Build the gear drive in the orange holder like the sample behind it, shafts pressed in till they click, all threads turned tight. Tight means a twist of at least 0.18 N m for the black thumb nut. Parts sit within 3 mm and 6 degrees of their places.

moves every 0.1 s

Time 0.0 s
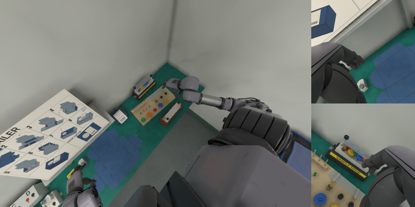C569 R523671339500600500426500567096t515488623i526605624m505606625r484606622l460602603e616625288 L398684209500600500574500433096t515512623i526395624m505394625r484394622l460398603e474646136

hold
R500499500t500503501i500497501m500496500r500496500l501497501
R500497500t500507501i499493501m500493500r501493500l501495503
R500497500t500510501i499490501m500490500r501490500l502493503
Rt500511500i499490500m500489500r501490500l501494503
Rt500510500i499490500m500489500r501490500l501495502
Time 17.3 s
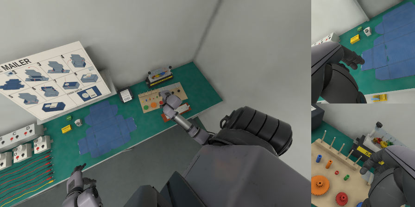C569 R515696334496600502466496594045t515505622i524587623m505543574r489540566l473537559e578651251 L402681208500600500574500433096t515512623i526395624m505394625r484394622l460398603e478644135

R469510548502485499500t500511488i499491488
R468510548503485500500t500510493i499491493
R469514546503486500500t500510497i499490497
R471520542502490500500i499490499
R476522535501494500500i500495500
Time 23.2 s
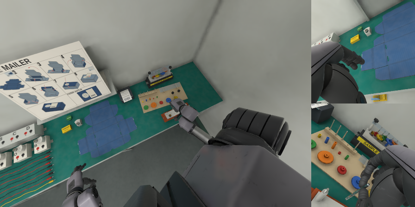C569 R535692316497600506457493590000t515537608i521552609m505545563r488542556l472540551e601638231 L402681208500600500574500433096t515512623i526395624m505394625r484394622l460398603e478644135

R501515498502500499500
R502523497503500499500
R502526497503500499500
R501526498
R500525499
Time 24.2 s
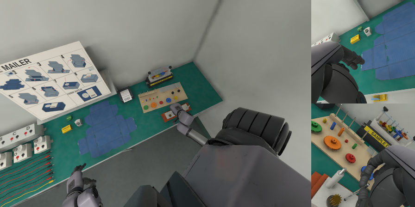C569 R536711315499599510457491590000t515537608i521552609m505545563r488542556l472540551e597640229 L402681208500600500574500433096t515512623i526395624m505394625r484394622l460398603e478644135

hold
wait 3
R500501500
R500503500
R500505500
R500506500
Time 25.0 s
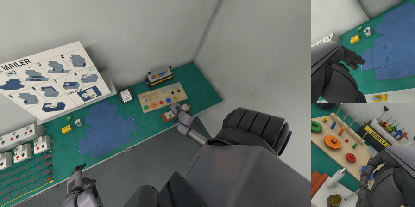C569 R536711315499599510457490590000t515537608i521552609m505545563r488542556l472540551e597640230 L402681208500600500574500433096t515512623i526395624m505394625r484394622l460398603e478644135

R500500500
hold
hold
hold
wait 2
R500498499
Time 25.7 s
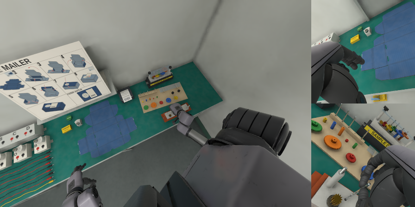C569 R536711315499599510457491590000t515537608i521552609m505545563r488542556l472540551e597640230 L402681208500600500574500433096t515512623i526395624m505394625r484394622l460398603e478644135

R500497499t502505498r500501500l500501499
hold
hold
hold
R500501500
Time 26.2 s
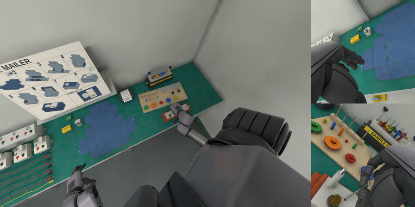C569 R536711315499599510457491590000t516537608i521552609m505545563r488543556l472540550e597640229 L402681208500600500574500433096t515512623i526395624m505394625r484394622l460398603e478644135

R500503500
R500505500
R500506500
R500506500
R500506500
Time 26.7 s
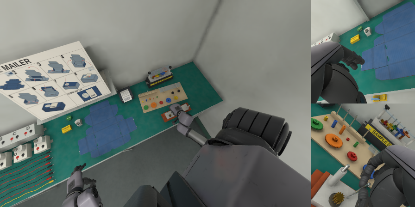C569 R536713314499600510457491590000t516537608i521552609m505545563r488543556l472540550e597640230 L402681208500600500574500433096t515512623i526395624m505394625r484394622l460398603e478644135

R500505500t501503499i500497499
R500504500t500501500i500499500
Rt500499500i500501500
R500500500
Rt500499499i500501499
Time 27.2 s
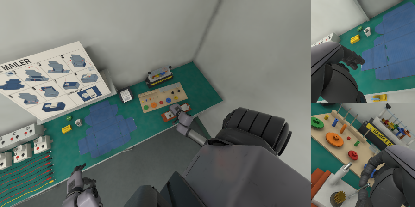C569 R536715314499599510457491590000t515536608i521553609m505545563r488543556l472540550e596641230 L402681208500600500574500433096t515512623i526395624m505394625r484394622l460398603e478644135

Rt500499500i500501500
Rt500496500i500504500
Rt500493500i501509500m500499504r500498503l500499503
Rt500494500m500498507r500499505l500499504
Rt500498500m500499509r500499505l500499504
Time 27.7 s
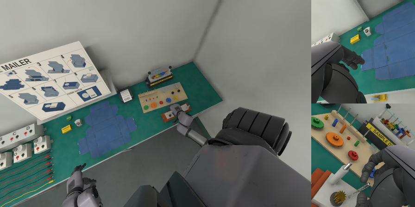C569 R536715314499599510457491590008t515530608i522562609m505543568r488542559l472539554e596641230 L402681208500600500574500433096t515512623i526395624m505394625r484394622l460398603e478644135

Rr500499506l500499505
Rm500501504
Rm500500503r500499504l500499504
Rm500500502l500499502
hold
R500498500
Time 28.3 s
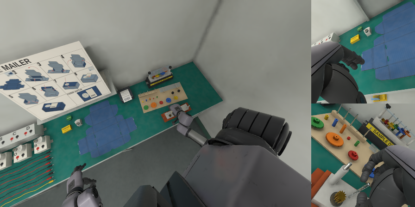C569 R536715314499599510457491590008t515530608i522563609m505543574r489541565l473538559e596641230 L402681208500600500574500433096t515512623i526395624m505394625r484394622l460398603e478644135

R500491500
R500484500
R501479499
R501481498
R504488494
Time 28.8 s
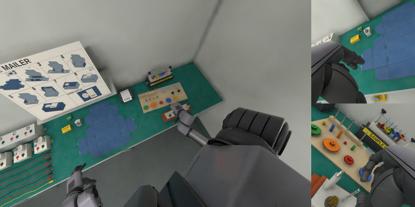C569 R536707314499599510457490590008t515530608i522563609m505543574r489541566l473538559e598639228 L402681208500600500574500433096t515512623i526395624m505394625r484394622l460398603e478644135

R506496492
R506503492
R504506494
R502507497
R501507499
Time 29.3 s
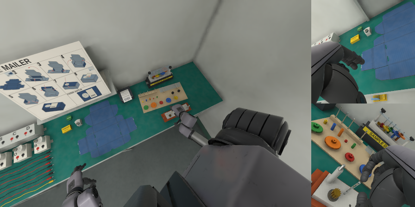C569 R538708311499599510457491590008t515530608i522563609m505543574r489541566l473538559e599637226 L402681208500600500574500433096t515512623i526395624m505394625r484394622l460398603e478644135

R501507500
R501507500
R501507499i500500501
R501508498
hold
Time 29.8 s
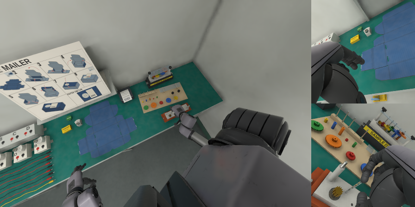C569 R538710311498599511457490590006t515530608i522560606m505543574r489541566l473538559e599637226 L402681208500600500574500433096t515512623i526395624m505394625r484394622l460398603e478644135

Ri500504504
Ri500503505
Ri500504505
R502504498i500504506
R502498498i500505506
R500490499499499499500t500497500i501508505
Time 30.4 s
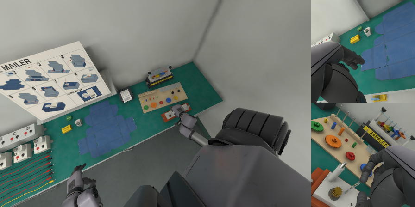C569 R539709311498599510457490590008t515530608i522563611m505543574r489541566l473538559e600637226 L402681208500600500574500433096t515512623i526395624m505394625r484394622l460398603e478644135

R493480506499498499500i501508503
R484476516499497500500i500503499
R473488527498495500500i500498497
R466503534497494499500
R462510539497493499500i500497498
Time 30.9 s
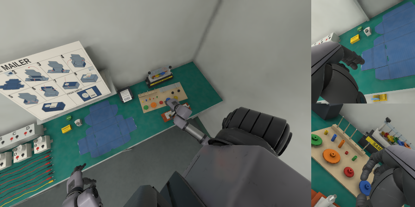C569 R527704322499600507450493586012t515527608i523566610m505543574r489541566l473538559e594643235 L402681208500600500574500433096t515512623i526395624m505394625r484394622l460398603e478644135

R462511538497493499500
R463512538497493499500i500499500
R463511537497493499500
R462512538497492499500
R464514536498492499500
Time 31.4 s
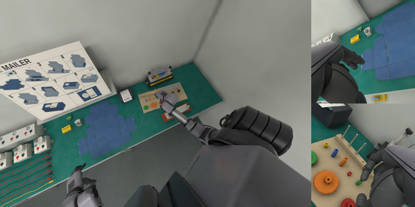C569 R508710341500600501439499579012t515528608i523565610m505543574r489541566l473538559e576652258 L402681208500600500574500433096t515512623i526395624m505394625r484394622l460398603e478644135

R467520533499495500500
R470524529499498500500
R479521520
R487515512
R495508505
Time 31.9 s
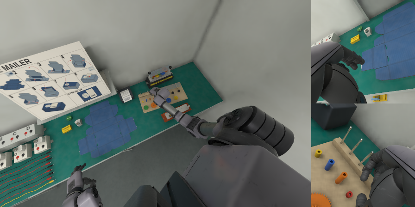C569 R496720352500600500436501577012t515528608i523565610m505543574r489541566l473538559e560652271 L402681208500600500574500433096t515512623i526395624m505394625r484394622l460398603e478644135

hold
hold
hold
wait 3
R500507499
R500513499
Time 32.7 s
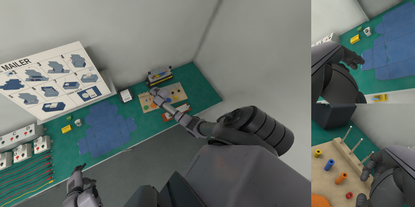C569 R496721353500600500436500577012t515528608i523565610m505543574r489541566l473538559e559652272 L402681208500600500574500433096t515512623i526395624m505394625r484394622l460398603e478644135

R500519499
R500520500t500501501i500498500
R500519500t500504501i499495500
R500515499t500504500
R500509499t500504500i499495500
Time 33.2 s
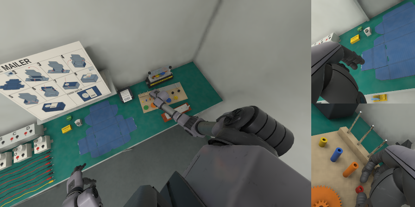C569 R496730352500600500436500577007t515530609i522561610m505543574r489541566l473538559e555652273 L402681208500600500574500433096t515512623i526395624m505394625r484394622l460398603e478644135

Rt500503500i499495500
R500500501i499495500
Rt500503500i499495500
Rt500504499i500500499
Rt500500499i500498499
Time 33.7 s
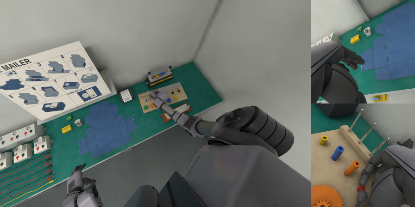C569 R496731352500600500436500577001t515534609i522556610m505543574r489541566l473538559e555652273 L402681208500600500574500433096t515512623i526395624m505394625r484394622l460398603e478644135

Rt501502498i500496497m500500498r500500499l500500499
Rt501503498i499494497m500500497r500500497l500500497
R500499500m500500497
R501492499m500500497r500500497
R502483498t501504499m500500497r500500497l500500498
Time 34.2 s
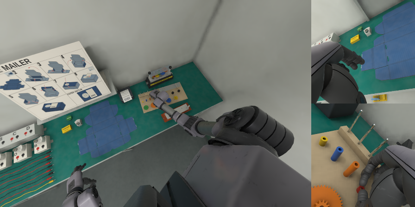C569 R496730352500600500436500577000t515534608i522555609m505543571r489541562l473538556e556652273 L402681208500600500574500433096t515512623i526395624m505394625r484394622l460398603e478644135

R510473490500502500500i500495498m500500497l500500498
R519468482500504500500t501505498m500500497r500500497l500500498
R530469471500506500500m500500497l500501498
R536474466500508500500m500500497r500501497l500501498
R538478463500509500500m500500497l500501498
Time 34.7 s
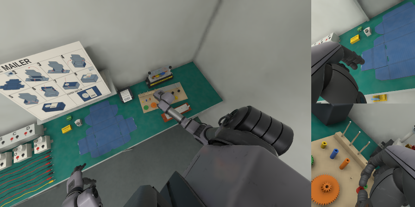C569 R505716344500600500441500581000t515534608i522554610m505544566r488541559l473538554e571653260 L402681208500600500574500433096t515512623i526395624m505394625r484394622l460398603e478644135

R538479463500509500500r500501498l500501498
R539479462499510500500m500501498r500501499
R539481462499510500500
R539486462500507500500
R538492464500503500500
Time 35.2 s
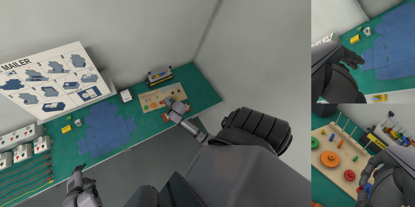C569 R525706325500600500456500590000t515534608i522554610m505544563r488542556l472539551e590646240 L402681208500600500574500433096t515512623i526395624m505394625r484394622l460398603e477644135

R530497471
R521500480
R509501490t501504498l500501500
R503501497t501503499i500497499m500500501r500500501l500500501
Rt500502499m500500503r500500502l500500502
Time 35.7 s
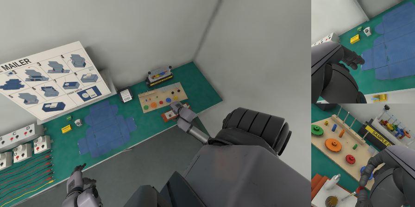C569 R536704314500600500457500590000t515534608i521554610m505545563r488542557l472540551e599640232 L402681208500600500574500433096t515512623i526395624m505394625r484394622l460398603e478644135

Rr500499503l500499502
Rm500499503l500499502
hold
hold
hold
R500501500499500501500
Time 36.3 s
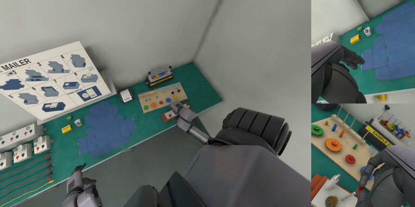C569 R536705314500600500457500590000t515534608i521554610m505543567r488541559l473539554e599640232 L402681208500600500574500433096t515512623i526395624m505394625r484394622l460398603e478644135

R500503501498500502500
R500505501497500503500
R499506501
R499506501
R500506500
